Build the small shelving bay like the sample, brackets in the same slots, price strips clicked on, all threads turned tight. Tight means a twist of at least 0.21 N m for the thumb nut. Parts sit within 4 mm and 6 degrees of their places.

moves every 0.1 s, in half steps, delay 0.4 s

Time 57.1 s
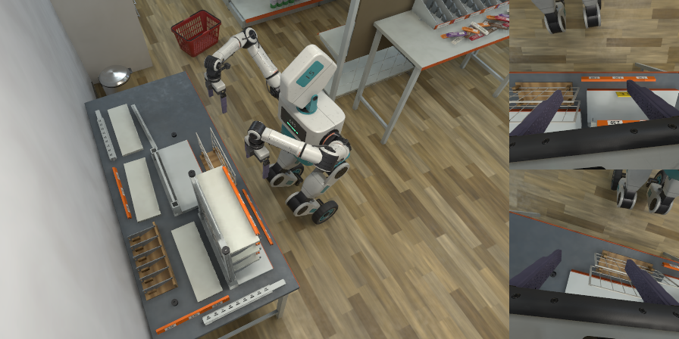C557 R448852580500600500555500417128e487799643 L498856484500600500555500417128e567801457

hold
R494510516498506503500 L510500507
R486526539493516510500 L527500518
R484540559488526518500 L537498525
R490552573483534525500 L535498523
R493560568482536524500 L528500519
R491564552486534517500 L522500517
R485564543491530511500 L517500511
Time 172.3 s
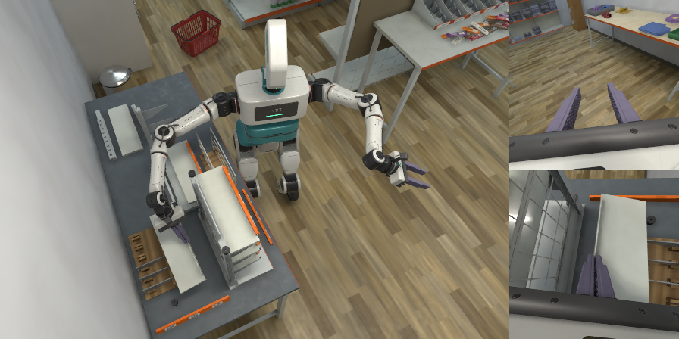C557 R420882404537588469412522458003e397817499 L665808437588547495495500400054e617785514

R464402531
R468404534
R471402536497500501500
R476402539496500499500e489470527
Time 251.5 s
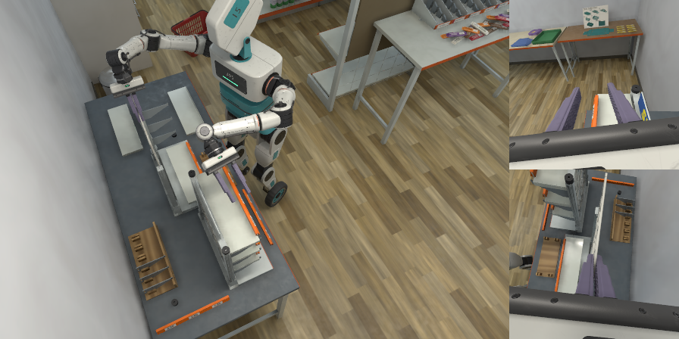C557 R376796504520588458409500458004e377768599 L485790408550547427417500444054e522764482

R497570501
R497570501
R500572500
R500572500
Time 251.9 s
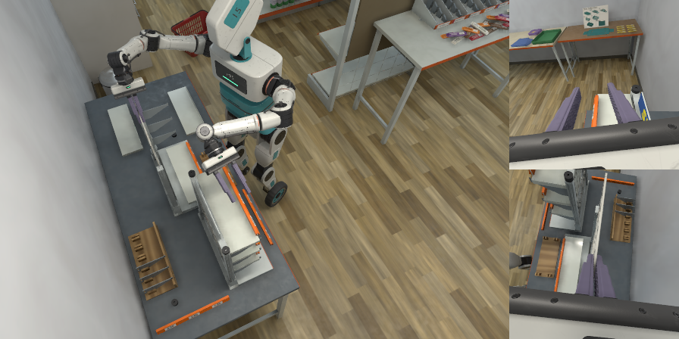C557 R377800504519589458409500458004e376769600 L485790408550547427417500444054e522764482

R500572500
R500570500
R499562502
R499552502499500502500
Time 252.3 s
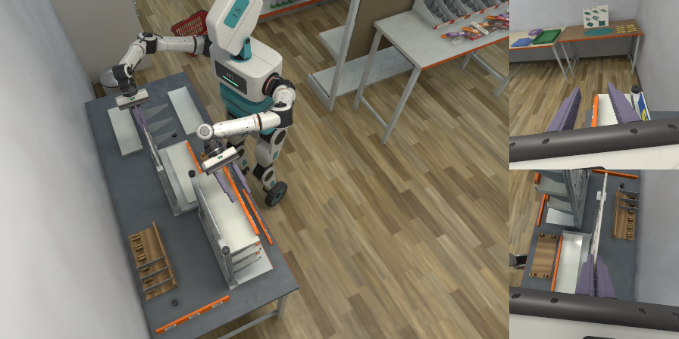C557 R376816503520588458409500458004e371775604 L485790408550547427417500444054e522764482

R500536500
R500524500
R500518500
R500514500
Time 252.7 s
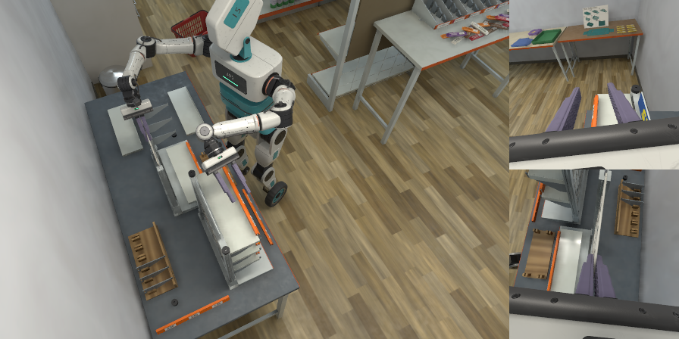C557 R376831503520588458409500458004e368782606 L485790408550547427417500444054e522764482

R500508500
hold
hold
hold
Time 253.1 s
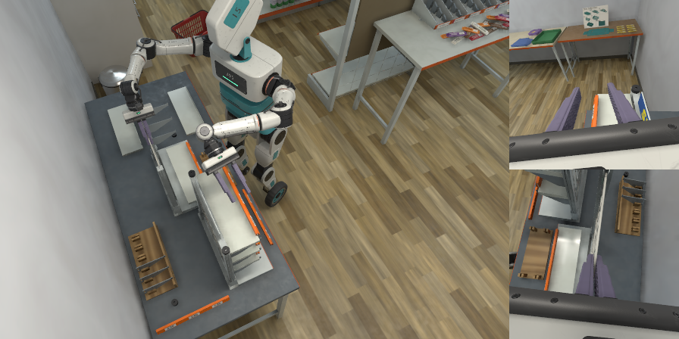C557 R376836503519588457409499458004e367786607 L485790408550547427417500444054e522764482

R500498500500500500518
hold
hold
hold
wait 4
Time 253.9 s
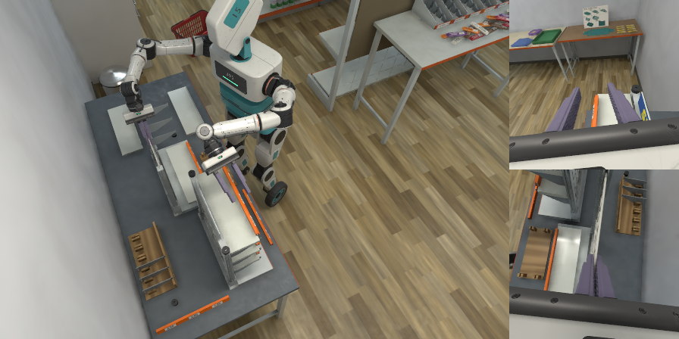C557 R376837503519588457409499458004e367786607 L485790408550547427417500444054e522764482

hold
R496474514
R490448525
R486434532
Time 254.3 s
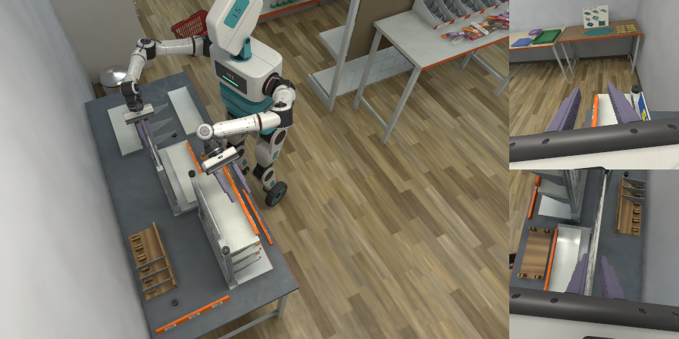C557 R376837503519588457409499458022e367786607 L485790408550547427417500444054e522764482

R485434536e501468527
R478432550502500501500
R473434566504498501500
R468446580
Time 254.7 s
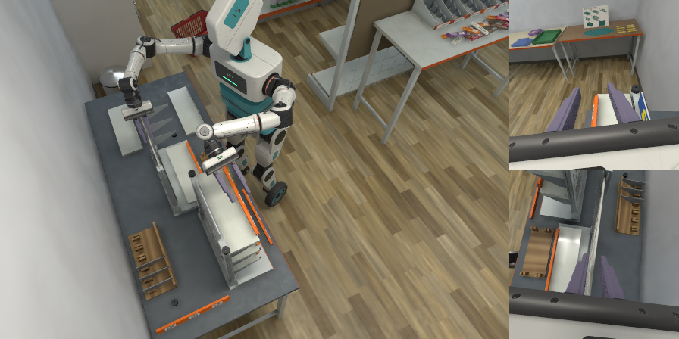C557 R375831506519588457409499458022e367784609 L485790408550547427417500444054e522764482

R461464590503498502500
R458484595503496502500
R455498595506496502500
R455516592
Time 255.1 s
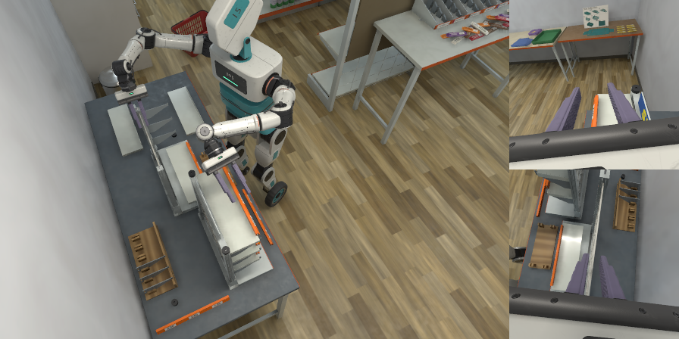C557 R370817517519589458409499458022e366778617 L485790408550547427417500444054e522764482

R454528590504498501503
R455540588506496502500e503522564
R456550584e505522561
R459558579506498502500
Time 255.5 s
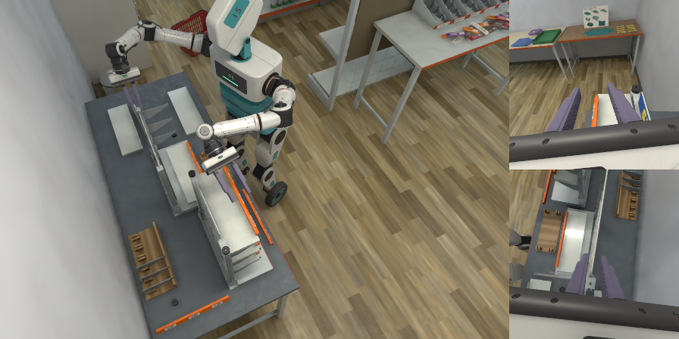C557 R361812538518590461410499456022e365779632 L485790408550547427417500444054e522764482

R460564574505498503500
R463572569503498502500
R465576566504498501500
R469580561504498501500
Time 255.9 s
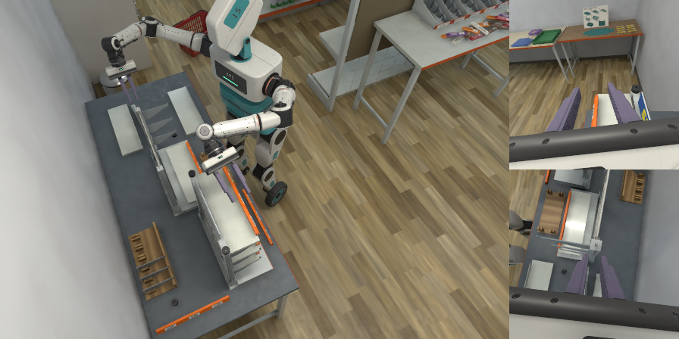C557 R351820557518591463411499454024e365784647 L485790408550547427417500444054e522765482

R471584558503498502500
R474588553
R478590548502498501500
R480594544
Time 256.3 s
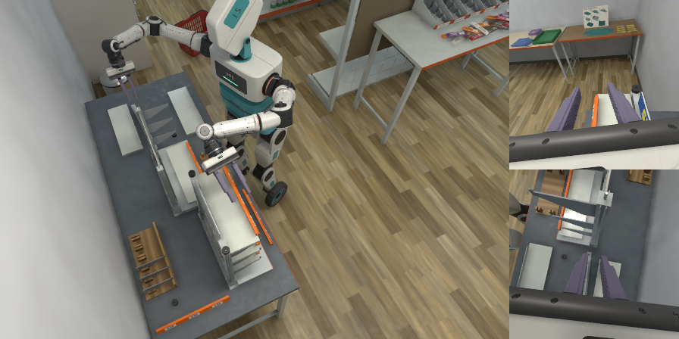C557 R343836573517593466412499453025e367792659 L485790408550547427417500444054e522765482

R482596538502500501500
R485598533503500502500
R487600530
R489600524e496510495
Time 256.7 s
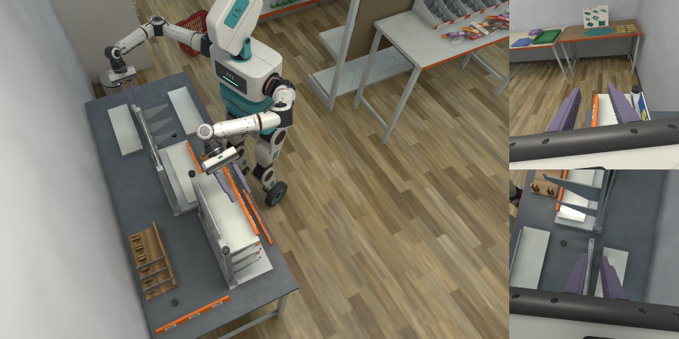C557 R337855584517593468413499451025e370798666 L485790408550547427417500444054e522765482

R492600519e492510487
R494594513502498501500
R497584508
R499564504
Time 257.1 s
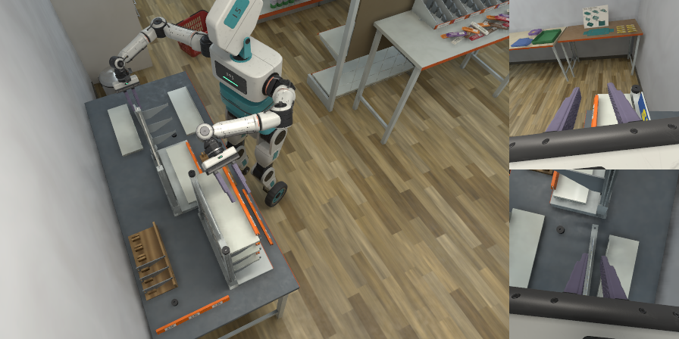C557 R334877592517594470413500451025e371802669 L485790408550547427417500444054e522765482

R499544502
R497520501
R500506500
hold
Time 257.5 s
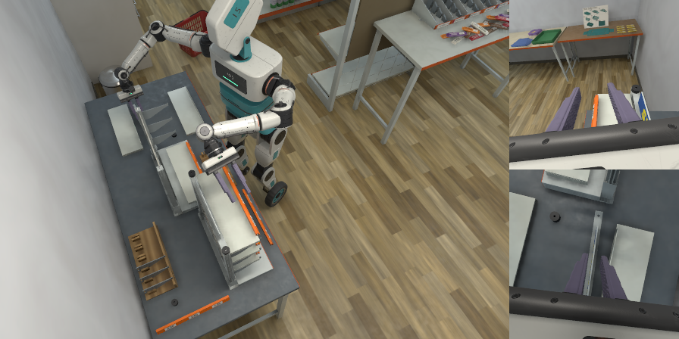C557 R333898595517594471413500450025e369805665 L485790408550547427417500444054e522764482

hold
R499524497
R499552497497502501500
R500562500
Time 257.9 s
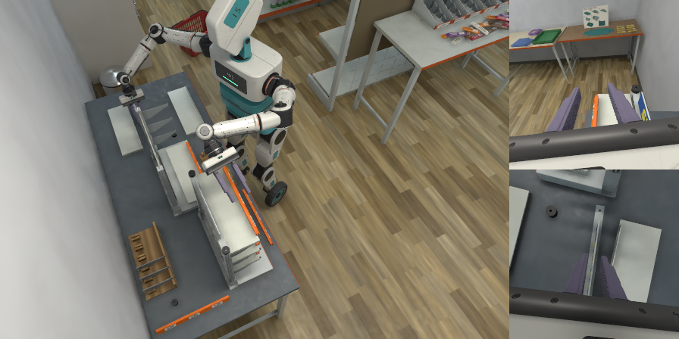C557 R333904595517594470413500450025e369806663 L485790408550547427417500444054e522764482

R500556500500500500500
R500544500
R500532500
R500516500
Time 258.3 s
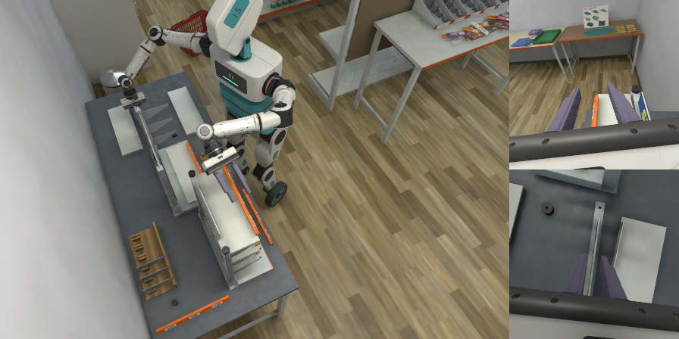C557 R333911595517594469413499451025e368808661 L485790408550547427417500444054e522764482

hold
R500500500
R500500500500500500475
hold
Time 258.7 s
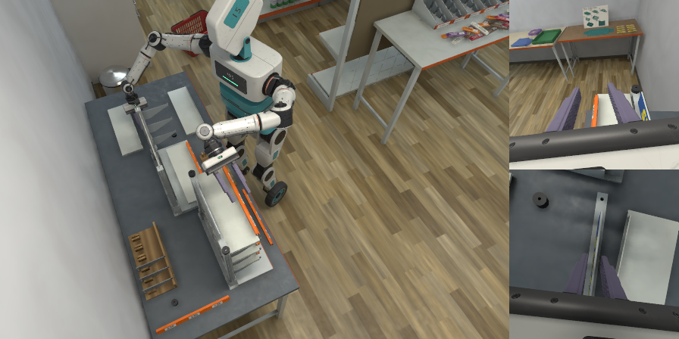C557 R333920595517594470413499450025e367813657 L485790408550547427417500444054e522764482

hold
hold
hold
hold
hold
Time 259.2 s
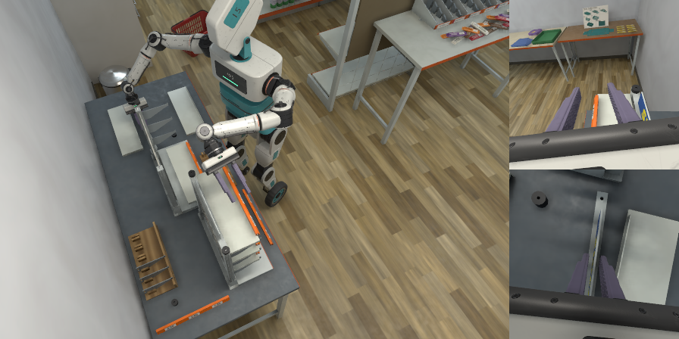C557 R332920595517594470413499450010e367813657 L485790408550547427417500444054e522764482

hold
R500476500
R498450499
R497428501e503468524
R501416503498500499500e509464533
R502402504495498497500
R504394505493498496500
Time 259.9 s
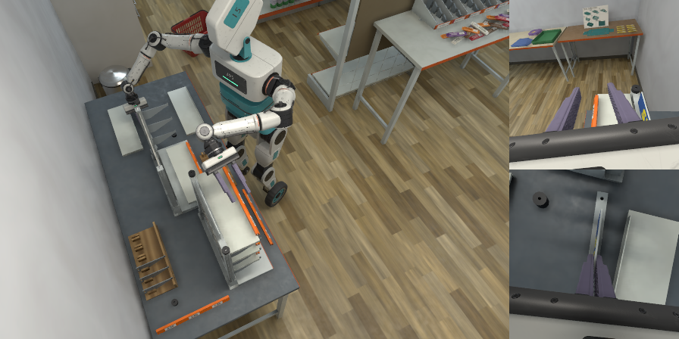C557 R333918595517594470413500450004e367812657 L485790408550547427417500444054e522764482

R505390503492496494500
R507390504490496493500
R509390504488496492500
R513390502487496494500
